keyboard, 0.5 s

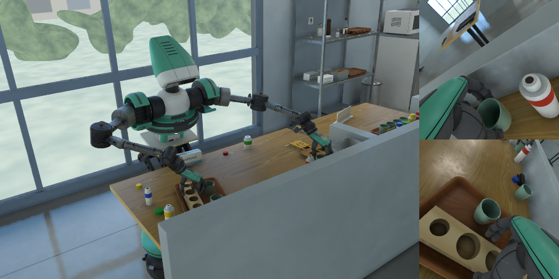R -126 866 1450, -9 100 -3, 96 10 28, 63, tips 15 7 124, 24 86 125, 7 86 125, -10 40 66, -21 39 59. L 511 847 1682, 6 100 -5, -73 8 67, 45, tips 15 -14 124, 24 -74 126, 6 -75 125, -10 -40 62, -21 -39 55. Base. Camera 913, -2 39 92, 100 6 0

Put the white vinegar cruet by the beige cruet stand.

R> a28 r49 s71 e16 l4 x18 thumb 0 4 0 index 0 -4 0 middle 0 -4 0 ring 0 0 -1 L> a39 r100 s17 e7 x15 ring 0 -1 -3 little -1 -1 -3
